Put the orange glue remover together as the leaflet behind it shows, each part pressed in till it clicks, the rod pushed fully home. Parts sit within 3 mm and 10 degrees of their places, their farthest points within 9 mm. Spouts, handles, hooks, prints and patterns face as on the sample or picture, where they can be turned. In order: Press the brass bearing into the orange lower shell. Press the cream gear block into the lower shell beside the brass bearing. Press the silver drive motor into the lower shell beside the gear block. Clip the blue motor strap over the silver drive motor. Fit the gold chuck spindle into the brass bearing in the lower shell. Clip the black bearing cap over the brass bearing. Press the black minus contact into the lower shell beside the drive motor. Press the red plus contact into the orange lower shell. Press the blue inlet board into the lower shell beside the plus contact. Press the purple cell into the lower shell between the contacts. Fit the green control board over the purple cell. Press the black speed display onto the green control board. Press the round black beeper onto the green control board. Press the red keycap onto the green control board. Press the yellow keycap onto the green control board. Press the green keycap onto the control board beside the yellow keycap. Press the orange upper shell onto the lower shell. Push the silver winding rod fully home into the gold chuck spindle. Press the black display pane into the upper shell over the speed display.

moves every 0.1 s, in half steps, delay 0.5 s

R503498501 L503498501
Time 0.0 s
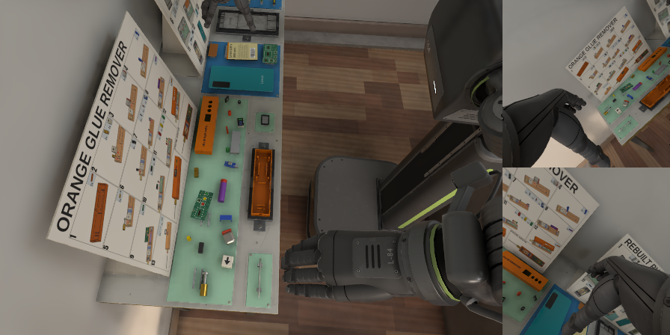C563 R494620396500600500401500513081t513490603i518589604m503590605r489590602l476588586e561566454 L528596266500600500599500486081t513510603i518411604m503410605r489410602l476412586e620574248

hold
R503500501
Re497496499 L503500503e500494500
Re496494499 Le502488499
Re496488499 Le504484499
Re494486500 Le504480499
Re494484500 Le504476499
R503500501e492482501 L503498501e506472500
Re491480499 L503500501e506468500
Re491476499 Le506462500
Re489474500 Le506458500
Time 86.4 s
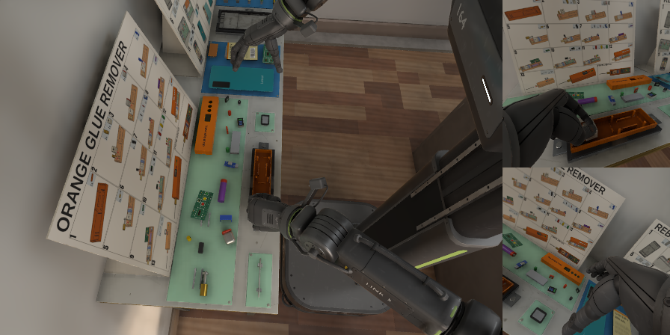C563 R509635380498598479400500507081t513490603i518589604m503590605r489590602l476588586e590580436 L511661313499578562600500501000t514468603i514458602m505463553r491464547l482465543e590610237

L499504498
L499508498
L499510498
hold
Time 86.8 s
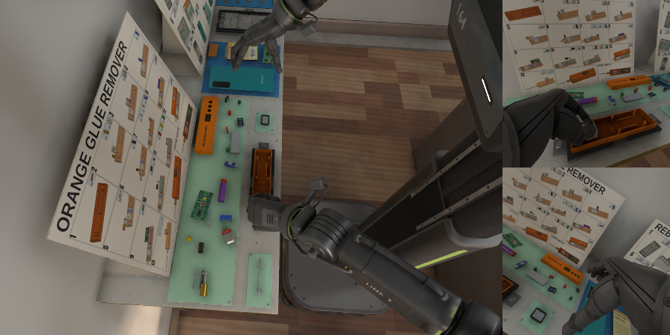C563 R509635380498598479400500507081t513490603i518589604m503590605r489590602l476588586e590580436 L511661313499578562600500501000t514468603i514458602m505463553r491464547l482465543e590610237

L497508499
hold
hold
hold
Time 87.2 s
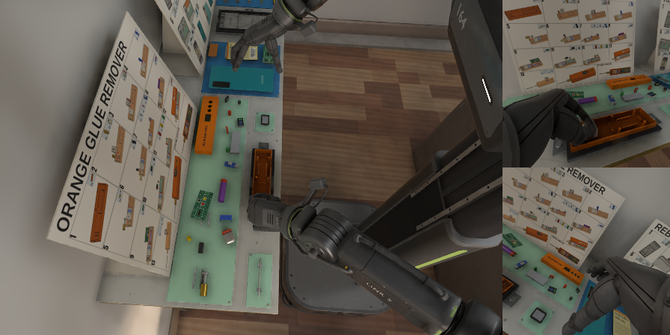C563 R509635380498598479400500507081t513490603i518589604m503590605r489590602l476588586e590580436 L512662313499578563600500501000t514469603i515458602m505463553r491464547l482465543e590610237

L498510501
hold
L499514498
L499518498
L499520498
hold
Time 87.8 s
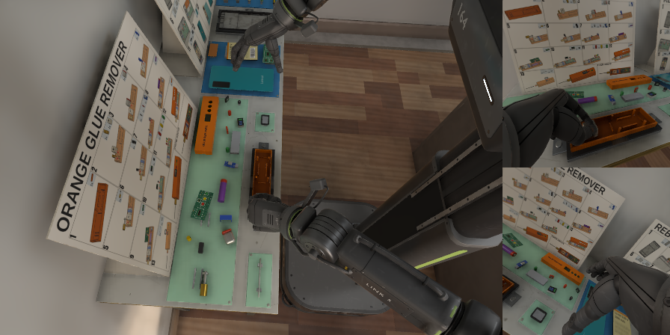C563 R509635380498598479400500507081t513490603i518589604m503590605r489590602l476588586e590580436 L511662313499578563600500501000t514469603i515458602m505463553r491464547l482465543e590610237

hold
hold
hold
L500520500
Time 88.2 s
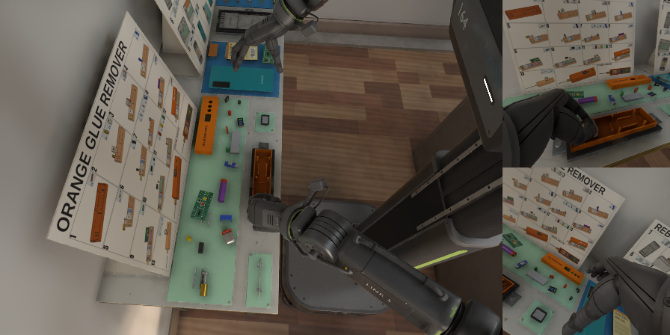C563 R509635380498598479400500507081t513490603i518589604m503590605r489590602l476588586e590580436 L511662313499578563600501501000t515469603i515459602m505463553r491464547l482465543e590610237

hold
L499524498
L500528500
L500530500
hold
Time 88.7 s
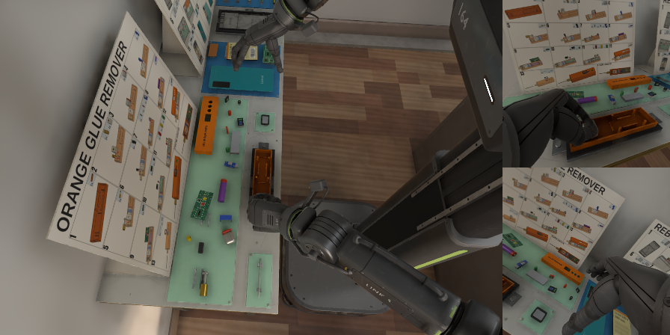C563 R509635380498598479400500507081t513490603i518589604m503590605r489590602l476588586e590580436 L511662313499578563600501501000t515470604i515459601m505463553r491464547l482465543e590610237

L500530500
hold
hold
L500518500
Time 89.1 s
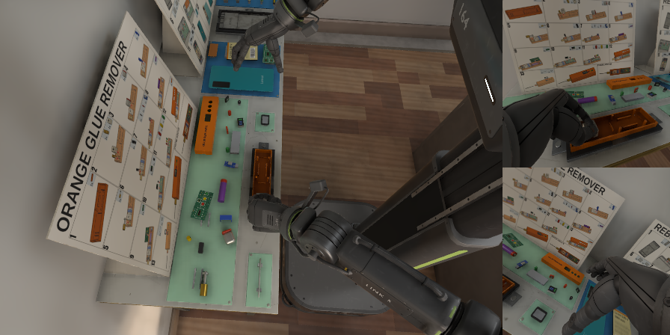C563 R510635380498598479400500507081t513490603i518589604m503590605r489590602l476588586e590580436 L511663313499577563600501501000t515470604i515459601m505463553r491464547l482465543e589610237

L500506500
L500504500
hold
hold
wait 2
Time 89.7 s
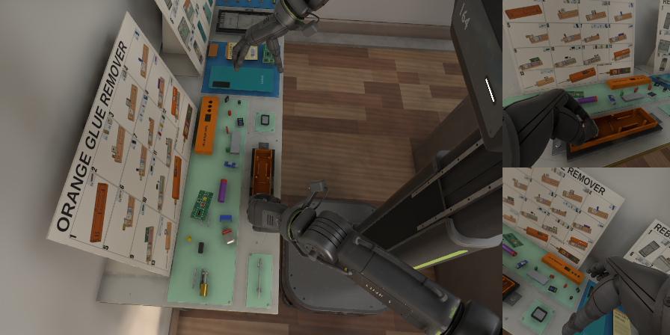C563 R509635380498598479400500507081t513490603i518589604m503590605r489590602l476588586e590580436 L511663313499578563600501501000t515470603i515459601m505463553r491464547l482465543e589610237

L499500498500500500500
hold
hold
hold
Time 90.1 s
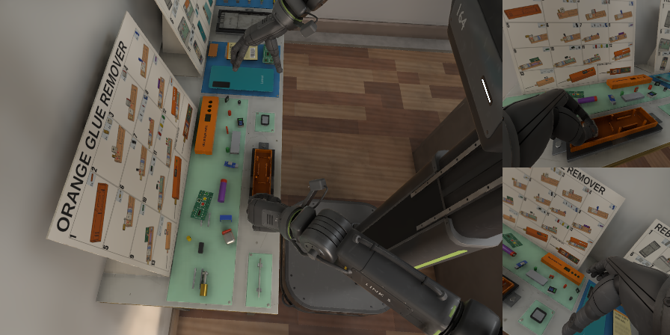C563 R509635380498598479400500507081t513490603i518589604m503590605r489590602l476588586e590580436 L511662313499578563600500501000t515470603i515459602m505463553r491464547l482465543e590610237

L499500498
hold
hold
hold
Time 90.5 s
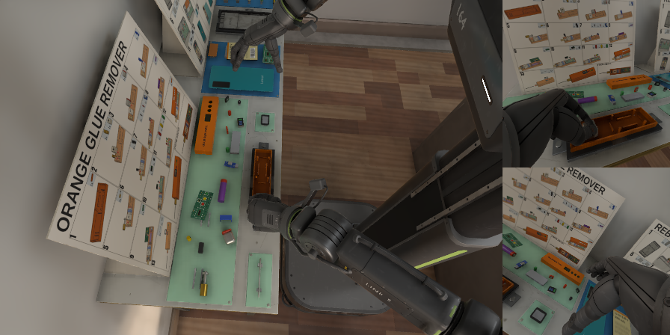C563 R509635380498598479400500507081t513490603i518589604m503590605r489590602l476588586e590580436 L511662313499578563600500501000t514469603i515458602m505463553r491464547l482465543e590610237

hold
L499504498t499497499i499497501m500500502r500500501l500500501
L499506498t499503501i499491503m500501504r500501503l500501503
Lt498507501i498487503m500501508r500501505l501502506
Lt498508501i498486503m500500505l501501504
Lt498508501i498485503m500500503
Lt498507501i497484504m500500502r500500502l500500501
Lt499502500i497483504m500500502l500500501
Lt500499500i497481504m500500502l500500501
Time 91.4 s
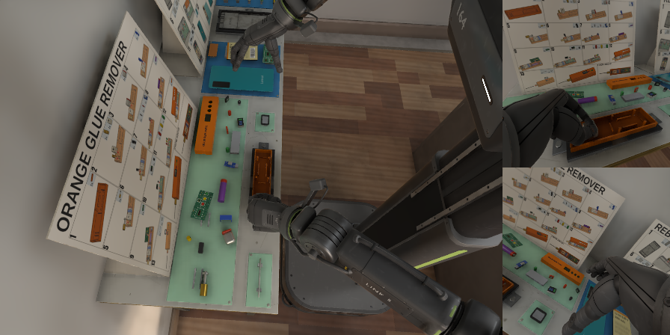C563 R509635380498598479400500507081t513490603i518589604m503590605r489590602l476588586e590580436 L511662313499578563600500501000t514470604i515457602m505463555r491465549l481466545e590610237

L497500499i496480504r500500501l500500501
L497492499497500499500i496480503
L494480496496498499500i496480503
L490468491491496499500i499497500r500501501l501500501
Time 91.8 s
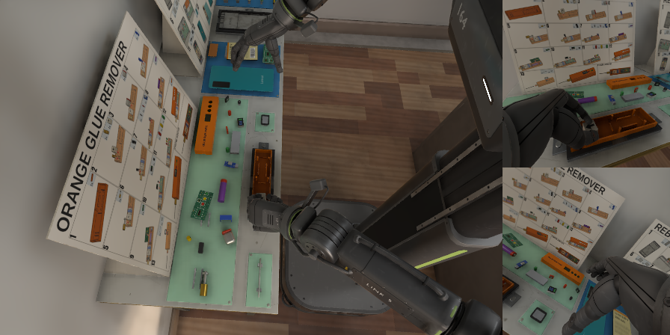C563 R509635380498598479400500507081t513490603i518589604m503590605r489590602l476588586e590580436 L512662313499578563600501501007t512478605i514454603m505464561r491465553l482467548e590610237

L486466477483492500500i501509499
L482472466472486499500i502512499
L474482456463482498500i501508499
L470490451458480496500
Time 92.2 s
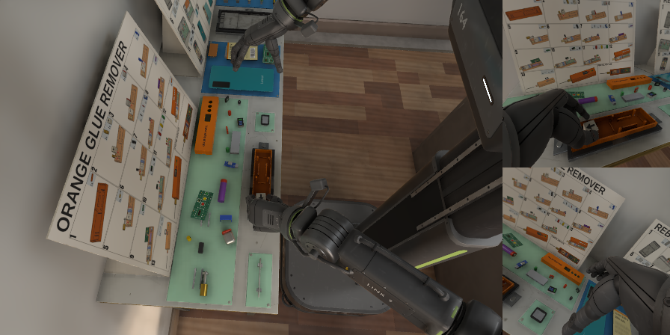C563 R509635380498598479400500507081t513490603i518589604m503590605r489590602l476588586e590580436 L511662312499578562600500501014t513477605i511436607m505464562r491465554l482467549e590610237

L467498448456478494500
L464502447456478494500
L464506445455476492500
L464508445457476492500
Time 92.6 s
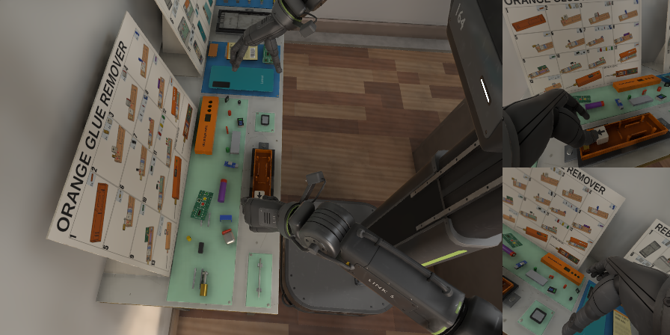C563 R509635380498598479400500507081t513490603i518589604m503590605r489590602l476588586e590580436 L509657309497584555600500505011t513476605i512442606m505464562r491466555l482467550e591610238

L464510447456478490500e460514537
L465510449458478489500e456512532
L472510455464482489500
L477506466471484491500
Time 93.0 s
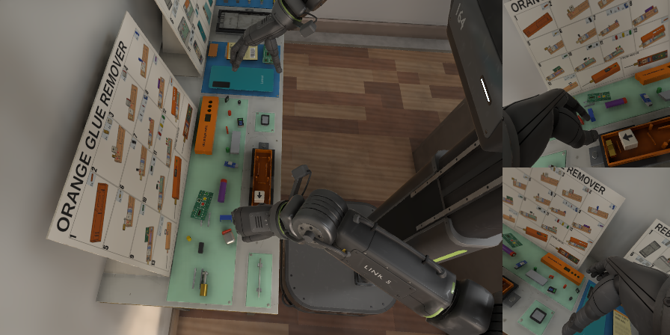C563 R509635380498598479400500507081t513490603i518589604m503590605r489590602l476588586e590580436 L502657300494595531598500518010t513476605i512444606m505464562r491466555l482467550e590613246

L486504477481490494500
hold
L497500492
hold
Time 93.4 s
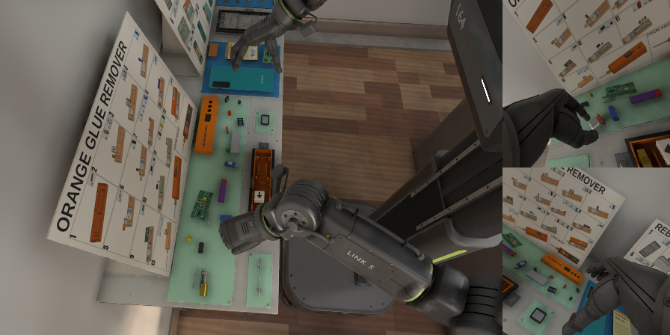C563 R509635380498598479400500507081t513490603i518589604m503590605r489590602l476588586e590580436 L498659292497599511596500528010t513476605i512444606m505464562r491466555l482467550e586615250

hold
hold
hold
hold
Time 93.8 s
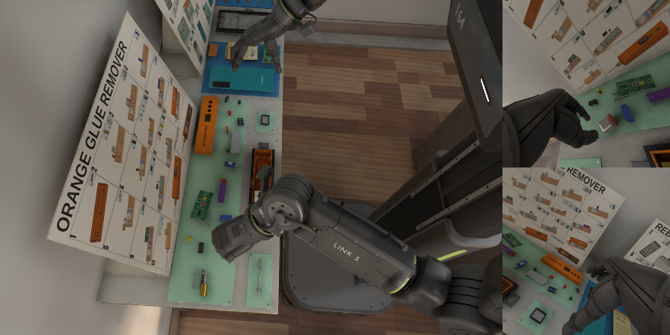C563 R509635380498598479400500507081t513490603i518589604m503590605r489590602l476588586e590580436 L495660288500600501594500534010t513476605i512444606m505464562r491466555l482467550e581615253

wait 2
L504500501t500505500i500495500
L506500504500502500500
L514498516500508500500t500505500
L523496530500516500500
L537496551500528500500
L549494568500538500500
L558494581500544500500
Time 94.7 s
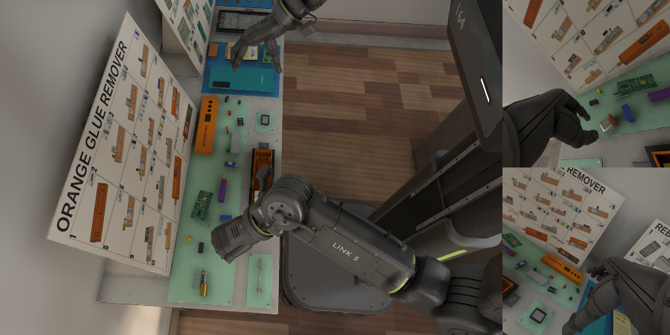C563 R509635380498598479400500507081t513490603i518589604m503590605r489590602l476588586e590580436 L495660288500600500594500534013t513478605i512442606m505464562r491466555l482467550e581616254

L559492585500546500500
L554494574500540500500
L545496561500532500500
L531496540502522499500
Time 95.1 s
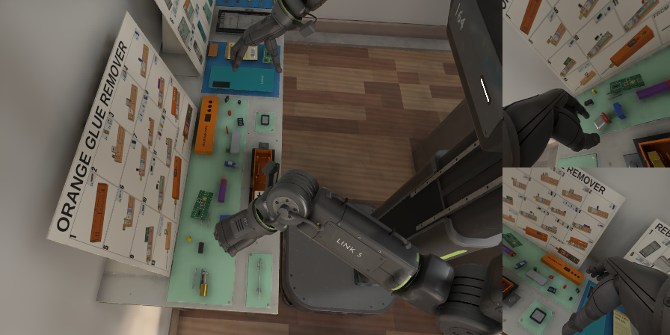C563 R509635380498598479400500507081t513490603i518589604m503590605r489590602l476588586e590580436 L498660292500600500596500527018t512482605i513440606m505464562r491466555l482467550e582615254

hold
L510498509
hold
L502500499
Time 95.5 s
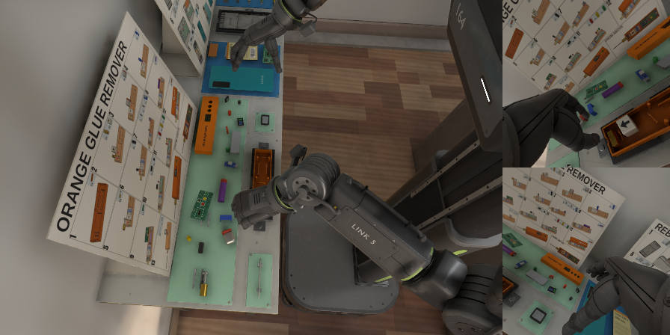C563 R509635380498598479400500507081t513490603i518589604m503590605r489590602l476588586e590580436 L506659304500600499600500505018t512482605i513440606m505464562r491466555l482467550e585615253

hold
hold
hold
hold
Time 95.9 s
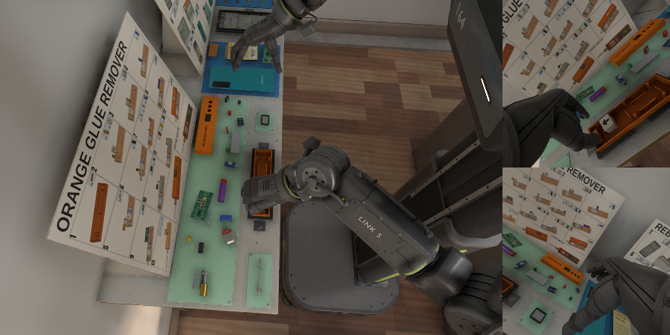C563 R509635380498598479400500507081t513490603i518589604m503590605r489590602l476588586e590580436 L510658310500600500600500495018t512482605i513439606m505464562r491466555l482467550e586615254

hold
L503498501
L502498506
L504500518501502502500e494502508
L505504526e493504515
L505512526e493504517
L503520520e497502516
L502526512e498502511
L502526506e498500505
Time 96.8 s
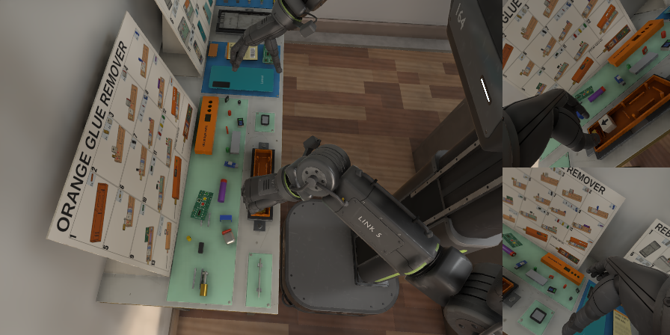C563 R509635380498598479400500507081t513490603i518589604m503590605r489590602l476588586e590580436 L510658310501600500600499495018t512482605i513439606m505464562r491466555l482467550e585615254

L502520499
L501512497
L501506497
hold
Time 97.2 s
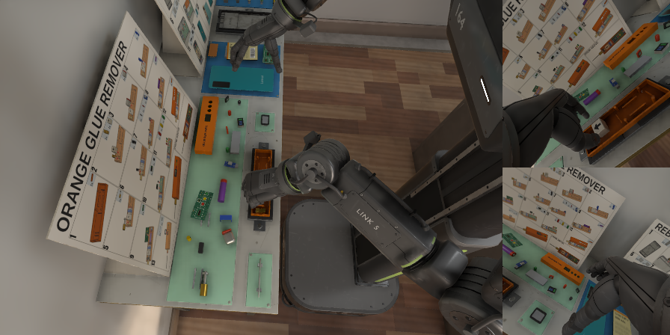C563 R509635380498598479400500507081t513490603i518589604m503590605r489590602l476588586e590580436 L510660314500600500600500494018t512482605i513439606m505464562r491466555l482467550e585616256

hold
hold
Lt500494500i500506500
hold
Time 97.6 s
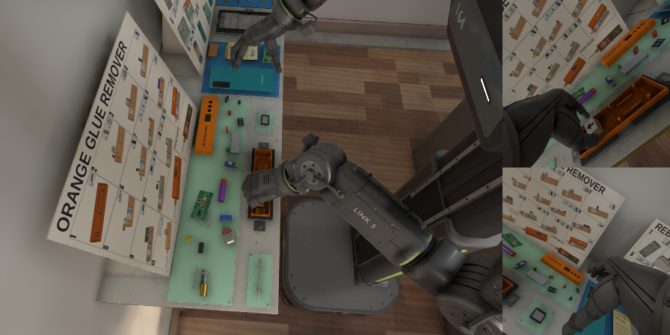C563 R509635380498598479400500507081t513490603i518589604m503590605r489590602l476588586e590580436 L510663315500600500600500494018t512482605i513439606m505464562r491466555l482467550e584616257

Li500506500
Lt500494500i500507500
Lt501500500i500505500
Lt501496498i501506498
Lt501491497i502509496m500500498r500500498l500500498
Lt501486496i502511496m500500497
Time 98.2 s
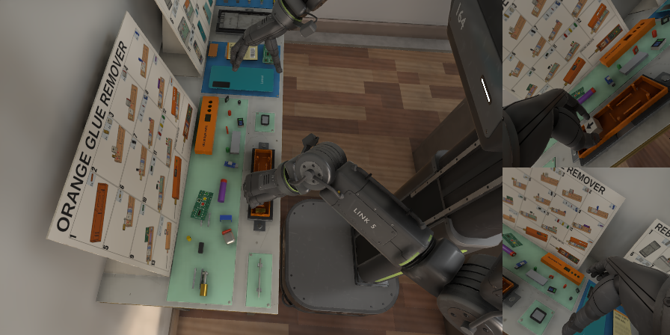C563 R509635380498598479400500507081t513490603i518589604m503590605r489590602l476588586e590580436 L510664315500600500600500494011t512478605i513444606m505464562r491466555l482467550e584616257

Lr500500498
Lm500500497r500500498l501500498
Lt501489497r500500498
Li502512496m500500497r500500498l501500498
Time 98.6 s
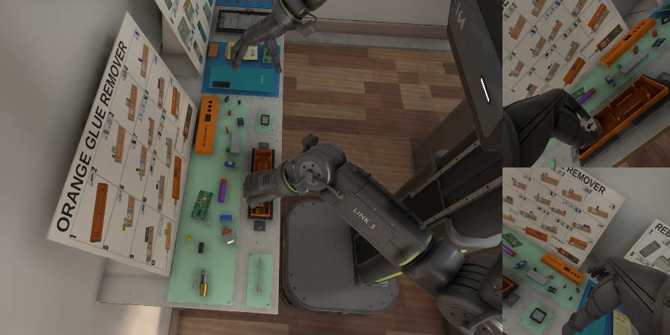C563 R509635380498598479400500507081t513490603i518589604m503590605r489590602l476588586e590580436 L510664315500600500600500494010t513478605i513447606m505464562r491466555l482467550e584616257

hold
Lm500500497r500500498l500500498
hold
hold
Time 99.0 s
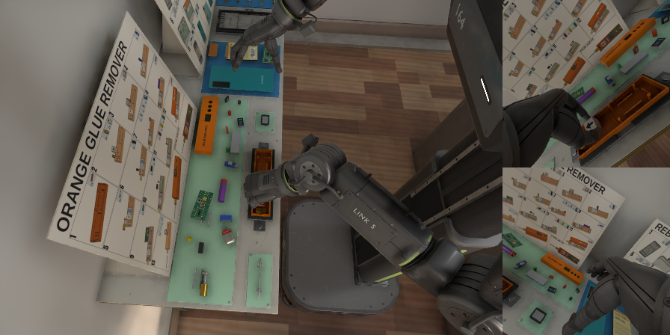C563 R509635380498598479400500507081t513490603i518589604m503590605r489590602l476588586e590580436 L510664315500600500600500494008t513476604i513447605m506463558r491466552l482467548e584616257

Lm500499498r500499498l500499498
L503496497
L503494497
L504492494
L506494492500502500500r500499499l500499499
L507498491
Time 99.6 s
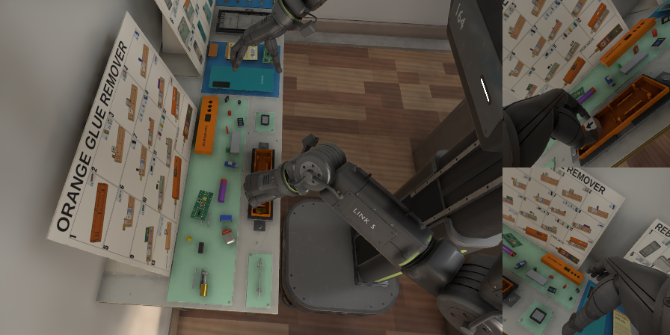C563 R509635380498598479400500507081t513490603i518589604m503590605r489590602l476588586e590580436 L510664315500600500600500494008t513476604i513447605m506463554r492466550l482467545e584616257

L507502491
L506504494
hold
L503502497
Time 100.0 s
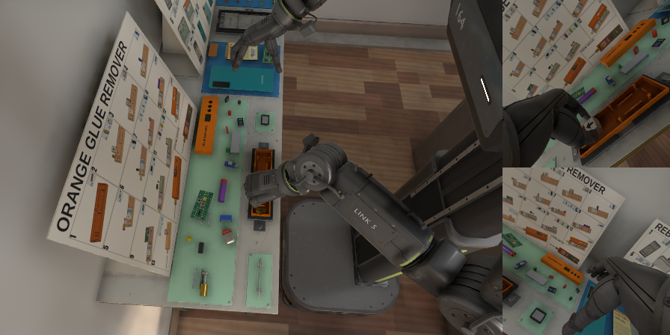C563 R509635380498598479400500507081t513490603i518589604m503590605r489590602l476588586e590580436 L510663315500600500600500494009t513476604i513447605m506462553r492465548l482466543e585616256

hold
hold
hold
hold
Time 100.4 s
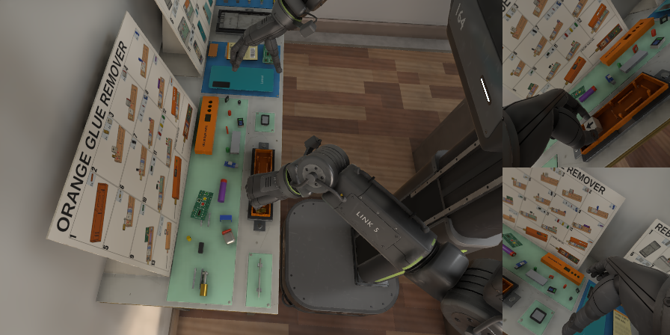C563 R509635380498598479400500507081t513490603i518589604m503590605r489590602l476588586e590580436 L511663314500600500600500493009t513476604i513447605m506462553r492464547l482465543e585615255

hold
Lt501494499i501506499
Lt500501500i500501500
Li500499500
Lt500502500i500499500
Lt500502500i500498500
hold
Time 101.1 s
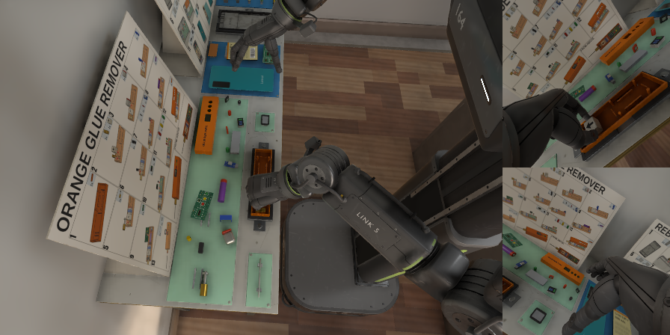C563 R509635380498598479400500507081t513490603i518589604m503590605r489590602l476588586e590580436 L511663314500600500600500493009t513476604i513447605m506462553r492464547l482465543e585615255

hold
Li500499500
Li500498500
hold
L501498497
Li500498500
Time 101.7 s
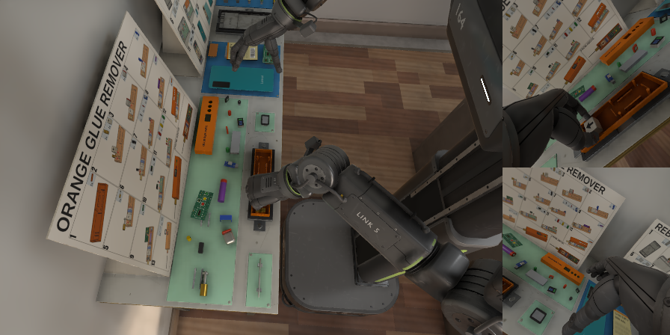C563 R509635380498598479400500507081t513490603i518589604m503590605r489590602l476588586e590580436 L511663314500600500600500493014t513479604i513444605m506462553r492464547l482465543e585615255

L501492497
L501486497m500500502r500500501l500500501
L501482497m500500505r500500503l500501503
L502484499i499500500m500502506r500501503l500502505
Lm500501506r500502505l500501503
L502494499m500500504r500501503
Lm500500502r500500503l501500501
Lm500500502r500500503l501501503
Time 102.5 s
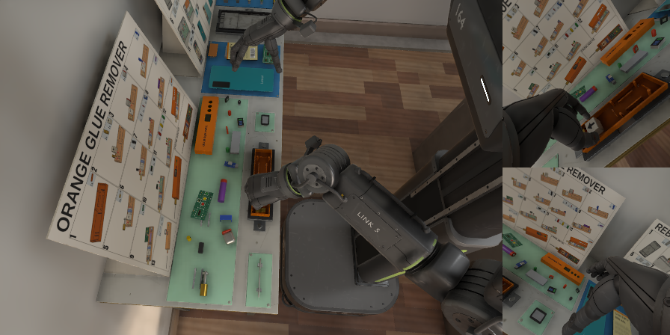C563 R509635380498598479400500507081t513490603i518589604m503590605r489590602l476588586e590580436 L511662313500600500600500493015t513480604i513442605m506462554r492464548l482465543e585615255

Lr500500502l500500501
Ll500500501
Lr500500501l500500501
Lt500495500i500505500
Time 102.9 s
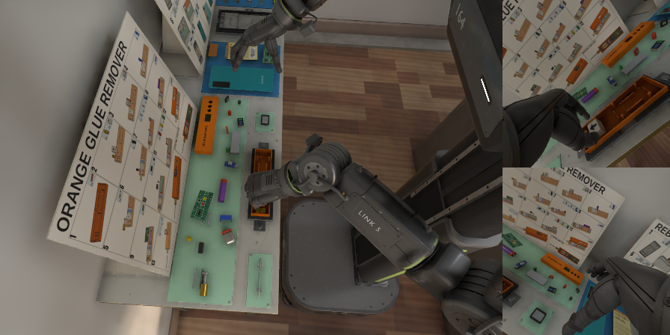C563 R509635380498598479400500507081t513490603i518589604m503590605r489590602l476588586e590580436 L511661314500600500600500493014t513480604i513442605m506464561r492466552l481466547e586615255

hold
Lt500495500i500505500
Lt500496500i501506500
Lt500496500i501505500
Lt500496500i501506500
Lt500496500i501506500
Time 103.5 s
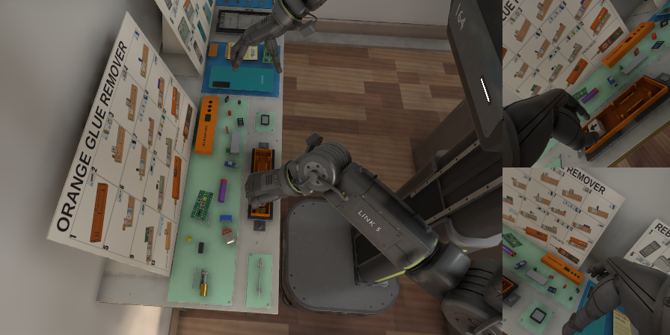C563 R509635380498598479400500507081t513490603i518589604m503590605r489590602l476588586e590580436 L511661314500600500600500493011t513478604i513444605m506464562r492466555l482467549e585615255

Lt500496500i501505500
Lt500496500i501505499
Lt500496500i500503499
Lt500495500
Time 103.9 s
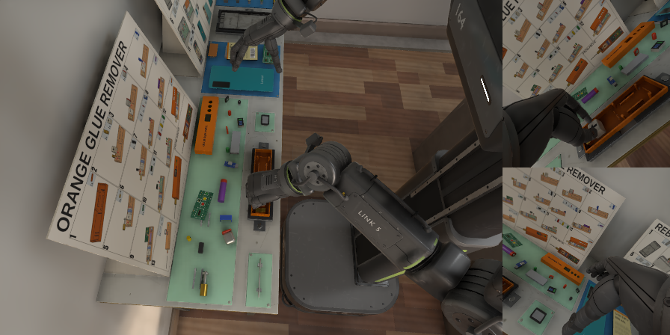C563 R509635380498598479400500507081t513490603i518589604m503590605r489590602l476588586e590580436 L511661314500600500600500493003t513472604i514451606m506464562r492466556l482467550e585615255

L501500497t500498500
L501502497t501494498i501507498m500500499r500500499
L501506497t500495498i501506498m500500498r500500497l500500498
L501508497m500500497
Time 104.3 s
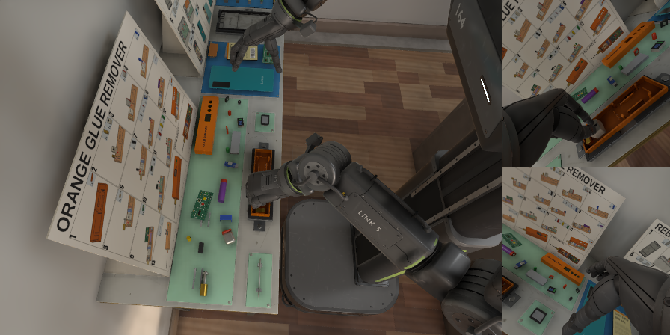C563 R509635380498598479400500507081t513490603i518589604m503590605r489590602l476588586e590580436 L511661314500600500600500493000t513468605i515457605m506464562r492466556l482467550e585615255

L501510497
L503514497t501491497i501509497m500500498r500500498l501499498
Lt501488495i502513495m500500497r500500498
L501516497r500500498l501499498
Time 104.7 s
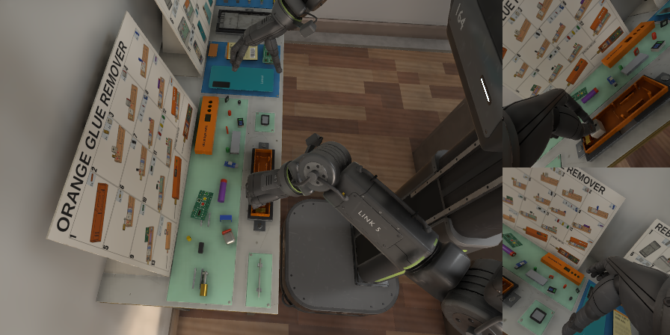C563 R509635380498598479400500507081t513490603i518589604m503590605r489590602l476588586e590580436 L511661314500600500600500493000t513466605i514457605m506464561r492466554l482467549e585615255

Lm500500497r500500498l500500498
Lm500500497r500500498l500500498
L501514496r500500498
Lm500499498r500499498l500499498
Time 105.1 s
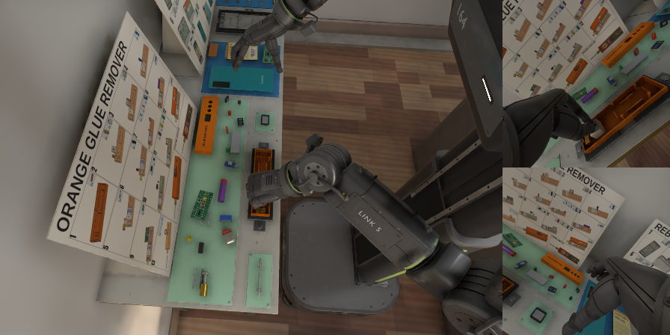C563 R509635380498598479400500507081t513490603i518589604m503590605r489590602l476588586e590580436 L511661314500600500600500493000t512466604i514457605m506464559r492466552l482467547e585615255

hold
Lm500499499
Lr499499499
L501516496
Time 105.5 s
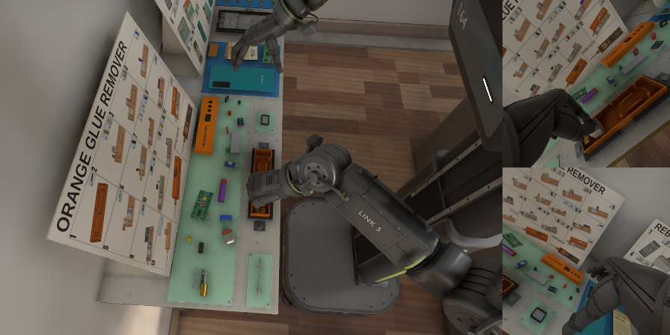C563 R509635380498598479400500507081t513490603i518589604m503590605r489590602l476588586e590580436 L511661314499600501600501493000t512465604i515458605m506464555r492466550l482466545e585615255

L501520496
L501522496r500499499
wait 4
L497502499500500500500
hold
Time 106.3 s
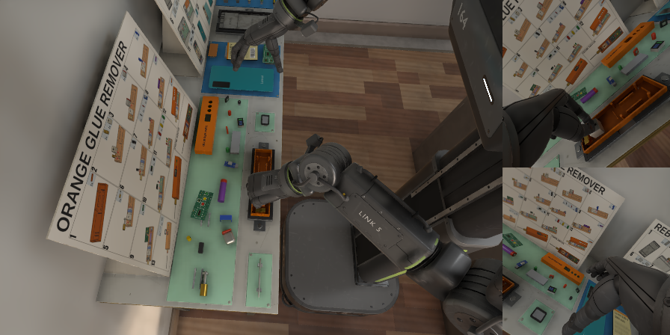C563 R509635380498598479400500507081t513490603i518589604m503590605r489590602l476588586e590580436 L511661314499600501600501493000t513465604i515458605m506462553r491464547l482465543e585615255

hold
Lt502488496
L499502498
hold
L501500497
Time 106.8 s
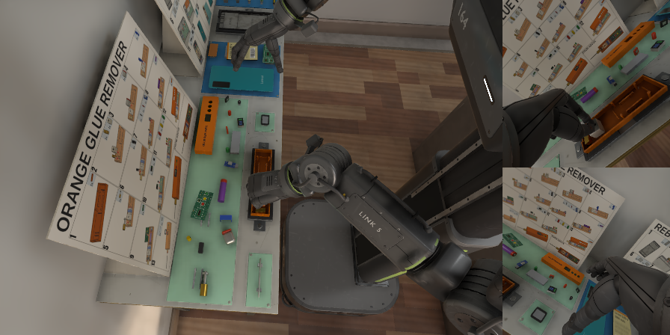C563 R509635380498598479400500507081t513490603i518589604m503590605r489590602l476588586e590580436 L511661314499600501600501493000t512465604i515458605m506462553r492464547l482465543e585615255

Li501511495
Lt502489495
Li502510495
L501504497t502491496i502508496
L503512497t501500498i500500499m500501503r500500502l500500502
L503518497t500514501i496487502m500500505r500503504l500501503
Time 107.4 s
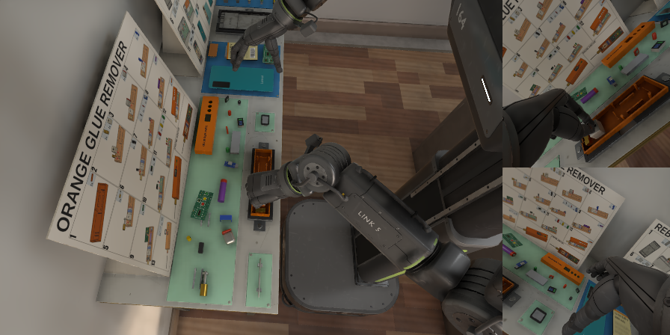C563 R509635380498598479400500507081t513490603i518589604m503590605r489590602l476588586e590580436 L511661314499600501600501493000t512466604i515459605m506462553r492464547l482465543e586615255

L505518496497500499500t500519501i497479502m500502507r500501506l501502506
L504518494497500499500t501519502i497476502m500501506r500501504l500501503
Lt502519502i497474502m499500505r500500502
Lt501511501i496474502r500500502l500500501
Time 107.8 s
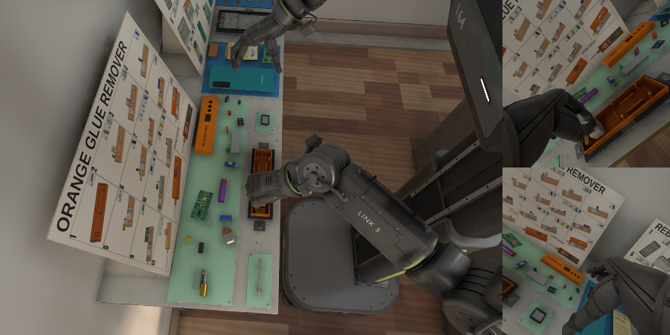C563 R509635380498598479400500507081t513490603i518589604m503590605r489590602l476588586e590580436 L511662314499600501600501493000t511465603i518459604m506463554r492464547l482465543e586615255

Lt500501500i495473502m500499501
L495510493i494472503
L494500494t500497500i493472503r500500501l500500501
L492490488499498498500i494477503l500500501
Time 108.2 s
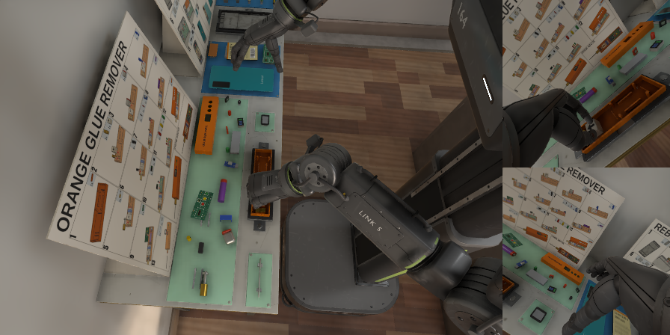C563 R509635380498598479400500507081t513490603i518589604m503590605r489590602l476588586e590580436 L512662314499600501600501493008t512480604i516453602m506464561r492466553l482467548e586615255

L487468481500492500500i501507501
L481462464500484500500i502515501r500501501
L466470438500472500500t500499501i502515500
L451482415500462500500
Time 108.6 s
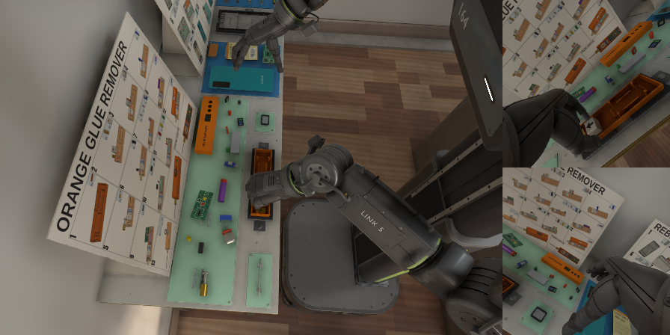C563 R509635380498598479400500507081t513490603i518589604m503590605r489590602l476588586e590580436 L512663314499600500600501493023t512484604i512434604m505463563r492466554l482467549e586615255

L438498397500454500500i501503500
L435506393500452500500e478502493
L443512403500456500500
L456510422500464500500
